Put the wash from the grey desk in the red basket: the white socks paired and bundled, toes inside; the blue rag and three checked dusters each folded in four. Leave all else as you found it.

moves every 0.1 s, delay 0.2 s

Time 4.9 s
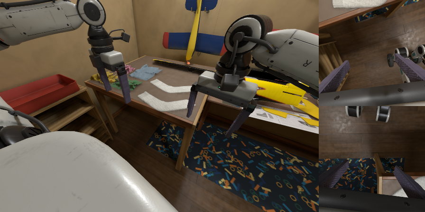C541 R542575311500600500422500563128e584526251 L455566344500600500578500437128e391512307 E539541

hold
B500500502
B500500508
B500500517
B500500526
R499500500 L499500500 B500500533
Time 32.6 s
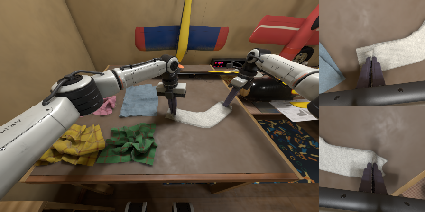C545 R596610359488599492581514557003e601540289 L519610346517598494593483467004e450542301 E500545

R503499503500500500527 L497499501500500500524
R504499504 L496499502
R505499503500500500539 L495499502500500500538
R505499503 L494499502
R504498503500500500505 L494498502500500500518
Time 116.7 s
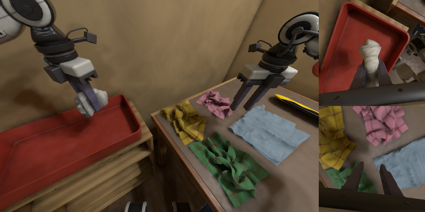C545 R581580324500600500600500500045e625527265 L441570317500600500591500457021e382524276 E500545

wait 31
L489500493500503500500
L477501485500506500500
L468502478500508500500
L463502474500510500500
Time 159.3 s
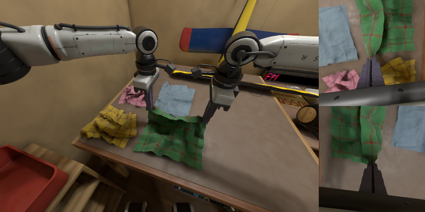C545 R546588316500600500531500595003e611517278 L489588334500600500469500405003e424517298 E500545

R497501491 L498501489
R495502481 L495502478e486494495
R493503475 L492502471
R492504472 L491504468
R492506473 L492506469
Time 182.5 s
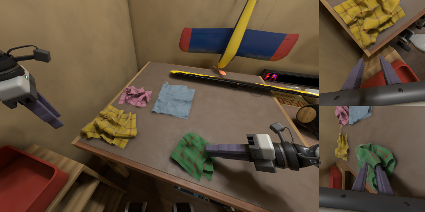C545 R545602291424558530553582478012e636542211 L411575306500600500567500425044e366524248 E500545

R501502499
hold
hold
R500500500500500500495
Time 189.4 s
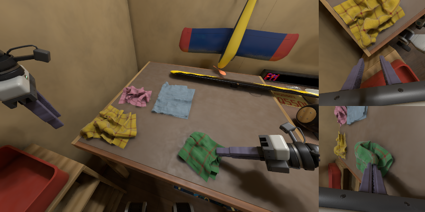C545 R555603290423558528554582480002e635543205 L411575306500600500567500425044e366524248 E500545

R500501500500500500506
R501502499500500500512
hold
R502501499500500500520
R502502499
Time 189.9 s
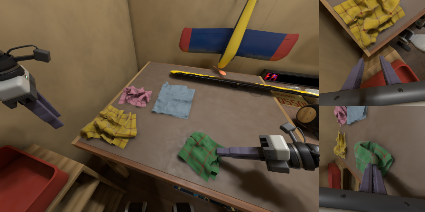C545 R555603290423558528554582480012e634543205 L411575306500600500567500425044e366524248 E500545

R502501499
R508498499500499499500
R514494499499498498500
R519490500499498497500
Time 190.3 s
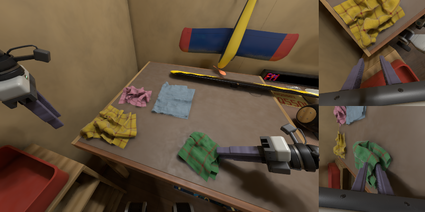C545 R557603289423558527555581480022e634543203 L411575306500600500567500425044e366524248 E500545

R523488501498497495503e499503498
R528485503497497491500
R530483506496497487504
R524483508495497485500
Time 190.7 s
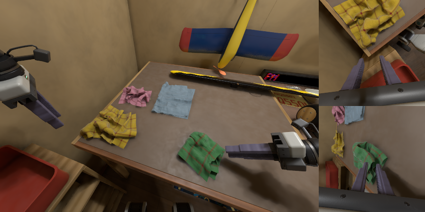C545 R568598290428565523562576480022e634543202 L411575306500600500567500425044e366524248 E500545

R517484509495498484500
R511484509495499483500
R508484509496500483500
R506485508496500483500
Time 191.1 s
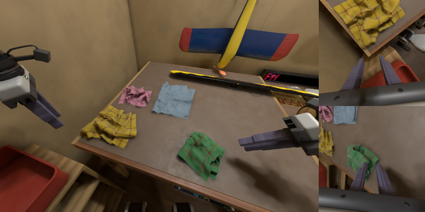C545 R576590293445582515579557477026e636540212 L411575306500600500567500425044e366524248 E500545

R505486508495500482503
R504487507495500483500
R504488506496500485500
R503490505497500488500
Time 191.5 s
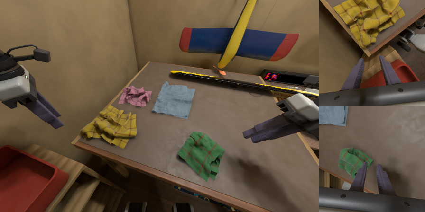C545 R579584297469595508591532474027e637536228 L411575306500600500567500425044e366524248 E500545

R502492504497500490500
R501495502
hold
R501500500500500500500
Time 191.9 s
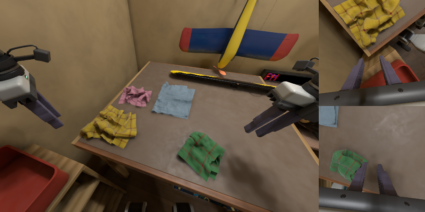C545 R580580298483598504595518473029e636533238 L411575306500600500567500425044e366524248 E500545

hold
L501500500500500500503
L510500500500499500500
L521501500499499500500
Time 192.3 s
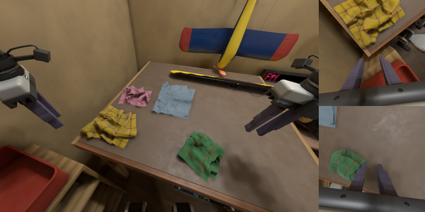C545 R580580298483599504595517473029e636532238 L412575306500600500567500425044e366524248 E500545

R500501500 L530501500499499500500e509487517
L536501500499498499500e511485519
L540501501e515484523
L544502501499498499504
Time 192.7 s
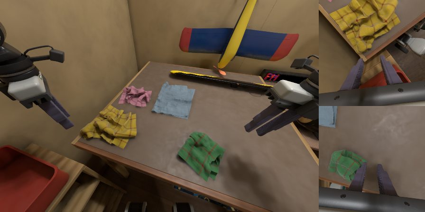C545 R580581298483599504595517473029e636532238 L426576306501600499569499427047e370519255 E500545

L548501501499498499500
L551501501500498498500
L552502500500498498500
L553502500499497499503e534485531
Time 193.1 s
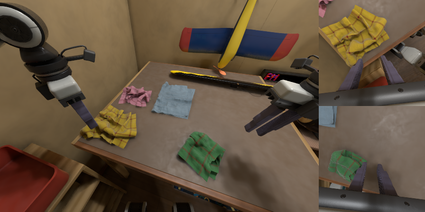C545 R580580298483599504595517473029e636533238 L445576306501600498570498429051e380512269 E500545

L554502500499497499500e537485529
L553502500499498498500e538490527
L552503499e539492524
L550503497500499498504e540493521
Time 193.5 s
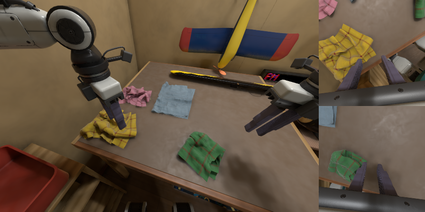C545 R580580298483599504595517473029e636532238 L469577306502600497573496432054e397506282 E500545

L548503496e539495518
L545503496500499499500e538496515
L541504495e536498512
L539506493e534499509
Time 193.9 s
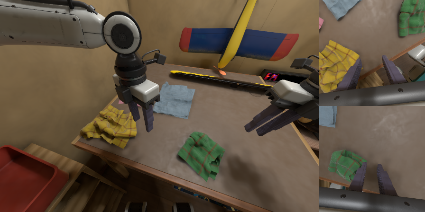C545 R580580298483599504595517473029e636533238 L492579304503600496574495433058e415503291 E500545

L538510492e533501508
L538514492500500499503e535504508
L538518492
L537519492
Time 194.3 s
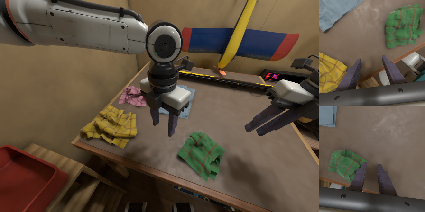C545 R580580298483599504595517473029e636533238 L510584301503600496574495433058e432504294 E500545

L534519492
L530518493501500499503
L525516494
L520512495e521505499
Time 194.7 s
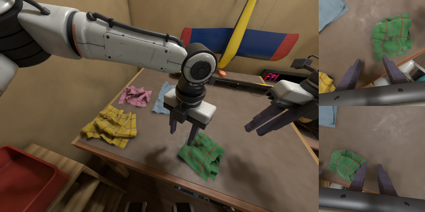C545 R580580298483599504595517473029e636533238 L523592297504600496574495433062e447508296 E500545

L512506497
hold
hold
L499500500500500500500
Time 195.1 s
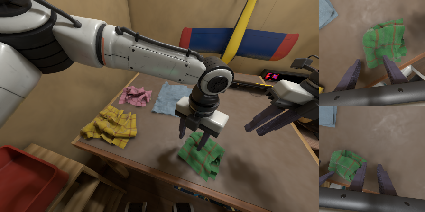C545 R580580298483599504595517473029e636533238 L528595296504600496574495433062e453510296 E500545

L500502501500500500495
L503511505
L505520509500500500491
L505524508
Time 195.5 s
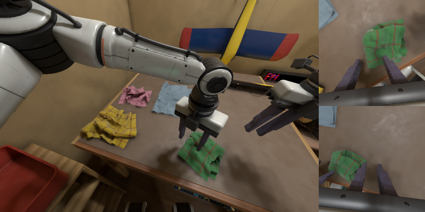C545 R580580298483598504595517473029e636533238 L529598297504600496574495433056e453511297 E500545

L504524505
L502521503
L500518501e504507501
L500515500e503503500
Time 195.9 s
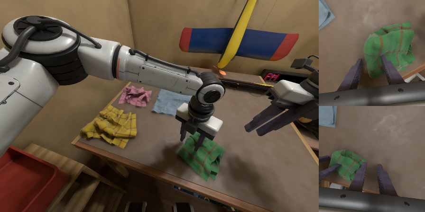C545 R580580298483598504595517473029e636533238 L530607300504600496574495433053e456518298 E500545

L500511499500500500486
L502506498
L504502497500500500473
L505501496
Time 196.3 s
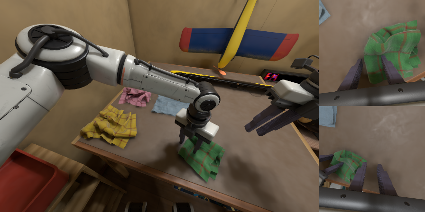C545 R580580298483598504595517473029e636533238 L531612299504600496574494433039e458519298 E500545

L505501495500500500490
L505501495500500500490
L505501496500500500492
L504501497500500500492
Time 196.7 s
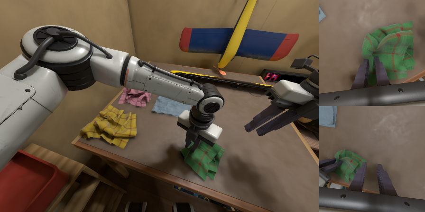C545 R580580298483598504595517473029e636533238 L533612297504600496574495433012e459519298 E500545

L502501497500500500494
L501501498500500500494
hold
hold
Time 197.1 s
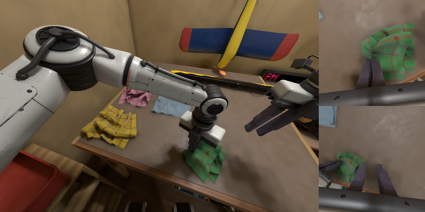C545 R580580298483598504595517473029e636533238 L534612296504600497574495433004e460519297 E500545

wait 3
L501494499499500499500
L502485498497500498500
L502478498496500496500
L501474498496500496500
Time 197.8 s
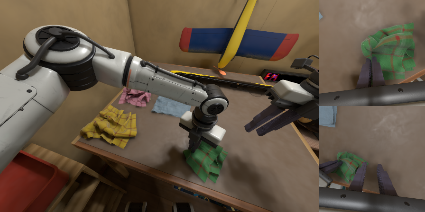C545 R580580298483598504595517473029e636533238 L534610296505600495574493433004e459519297 E500545

L500471499497500496500
L498470500497500496500e486489500
L494467502497499496500e483487499
L490465504496499497500e480488499
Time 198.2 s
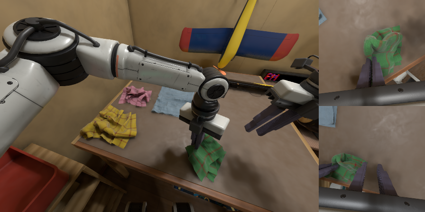C545 R580580298483598504595517473029e636532238 L535598295511599490574485434004e453515298 E500545

L487465506496499497500e478489499
L484466507497499497500
L482472506498498498500
L480477507499498499500
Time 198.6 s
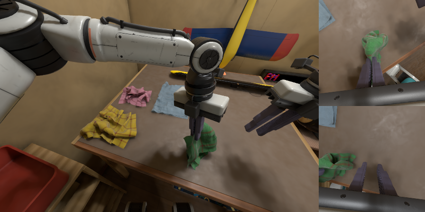C545 R580580298483598504595517473029e636533238 L530582298517597485574478436004e443510297 E500545

L476481507499498500500
L471485507499498500500
L464487508500497500500e467494493
L458487509500497500500e464494491
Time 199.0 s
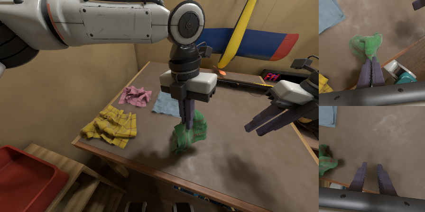C545 R580581298483598504595517473029e636533238 L518572301519597484575475439004e431508296 E500545

L454488508500497501500e460497489
L451489508500497501500e459500487
L449490507500497501500e458502484
L449492507499496500500e459504482
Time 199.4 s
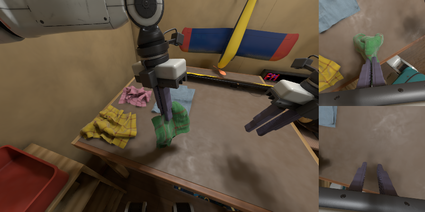C545 R580580298483598504595517473029e636533238 L501567304520597486578476442004e413506291 E500545

L450494506499496500500e462505481
L451495504500497501500e465507480
L454496503500497501500e469507479
L456497501500497501500e471507478
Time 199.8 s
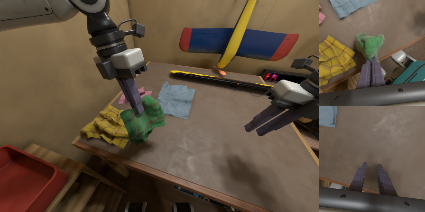C545 R580581298483598504595517473029e636533238 L478564307521597487581475447004e395509282 E500545

L455498498500496501500e471509476
L453499495499496500500e471510473
L452499492499497500500
L452499489499497500500
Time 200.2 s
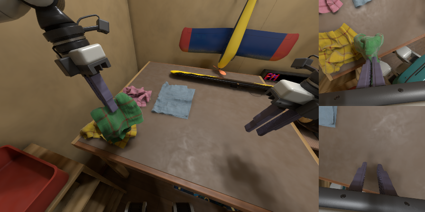C545 R580580298483598504595517473029e636532238 L458562307522597488584475452004e381513271 E500545

L452499486499496500500
L453499483500496500500
L456498481500497500500
L458499480499497500500
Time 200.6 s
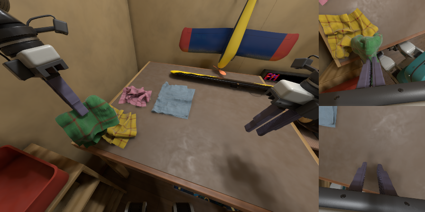C545 R580580298483598504595517473029e636533238 L433562301524597489587474457004e370520256 E500545

L462500479499497500500
L466500477499497500500
L470500475499497499500
L475500475499497499500
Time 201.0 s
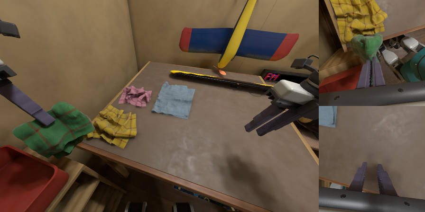C545 R580580298483598504595517473029e636533238 L416562291525596490588473462004e363528240 E500545

L484500482
L493501490
L497501495499500500500
L497501496
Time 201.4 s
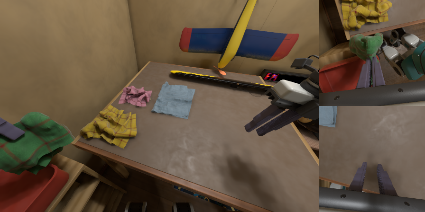C545 R580580298483598504595517473029e636533238 L409562283527596490589471464004e362533231 E500545

L497501495
L497501495499499499500
L496500495
L496500495e500502495
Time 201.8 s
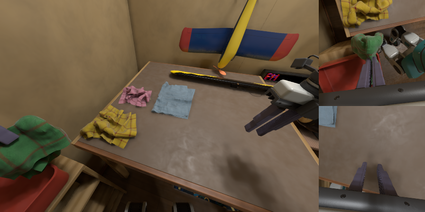C545 R580580298483598504595517473029e636533238 L408562281527596489589471465004e361535229 E500545

L496500495e500501494
L496500495e500501494
L497500495500499501500
L497501495
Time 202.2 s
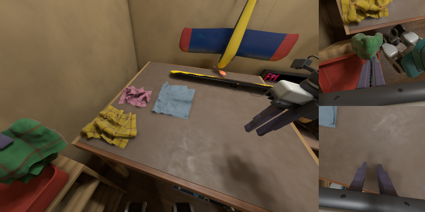C545 R580581298483598504595517473029e636533238 L406563279528595489589470465004e361536226 E500545

L496501495
L496500495500500499500
L492501488500499498500
L484503474499498498500
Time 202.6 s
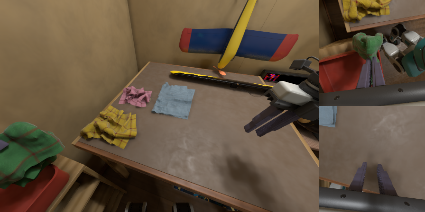C545 R580581298483598504595517473029e636533238 L404563276528595489589470466004e361536223 E500545

Re499500500 L479504465499498498500e508490449
L479504465499498498500e511490449
L482504470499498499500e512493459
L485504476499498499500e511495469
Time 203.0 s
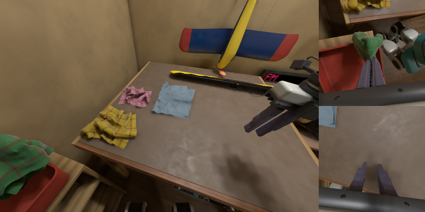C545 R580581298483598504595517473029e636532238 L396564263531594489589467469004e364533204 E500545

L490502484499499499500e508496479
L496501493e503499492
Le500501499
hold
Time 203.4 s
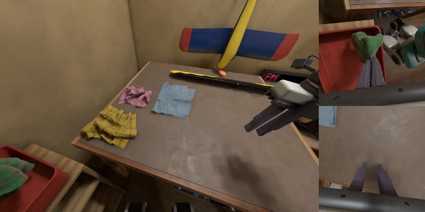C545 R580580298483598504595517473029e636532238 L391565256533594489589466471004e368531194 E500545

L500500500
hold
hold
hold
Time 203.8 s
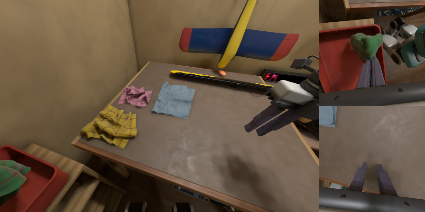C545 R580580298483598504595517473029e636532238 L391565256532594489589466471004e368531194 E500545

hold
hold
hold
hold
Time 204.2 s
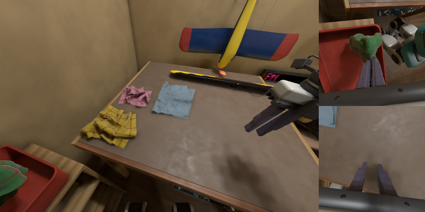C545 R580580298483598504595517473029e636532238 L391565256532594489589466471004e368531194 E500545

hold
hold
hold
hold
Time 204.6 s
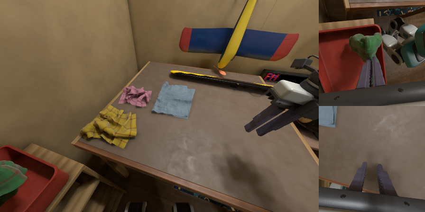C545 R580580298483598504595517473029e636532238 L391565256532594489589466471004e368531194 E500545

hold
hold
hold
L502509494499500496500e505495491
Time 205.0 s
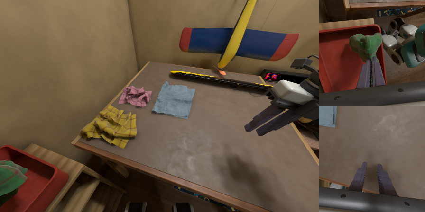C545 R580580298483598504595517473029e636532238 L391565256532594489589466471004e368531194 E500545

L503518489498500492500e510489481
L504524485497500490500e512485480
L505527485497500490500e512482484
L505526489497500492500e508484491
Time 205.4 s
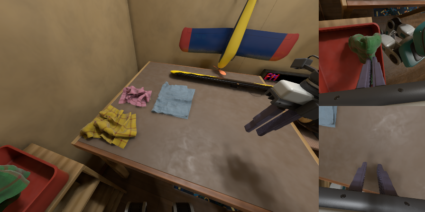C545 R580581299483598504595517473029e636532238 L392572252542590486585456472004e371527188 E500545

L505524493498500494500e504491495
L505523495499500496500e502498497
L504522496499500498500
L501519499
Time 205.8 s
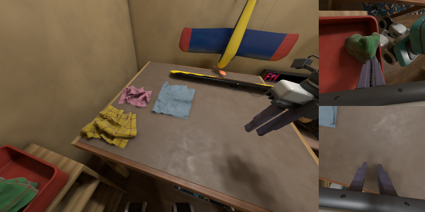C545 R580581298483598504595517473029e636533238 L394582248550585483581447474004e373523185 E500545

L496516501501500502500
L488514504502500505500
L481513506502500507500
L479511507503500508500
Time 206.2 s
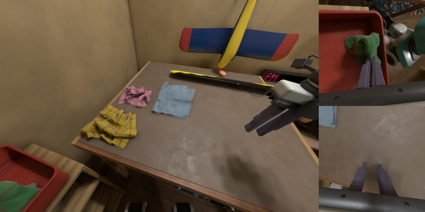C545 R580580298483598504595517473029e636532238 L393591248549586484582449473004e373523186 E500545

L478510507503500509500
L478510507503499509500
L478510507503500509500
L478509507503500509500
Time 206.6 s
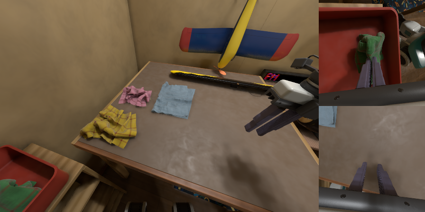C545 R580580298483598504595517473029e636532238 L383596251537592488587461472004e373523187 E500545

L479509507503500509500e499504500
L480510506503500509500e499504501
L480511506503500508500
L483510506502500507500
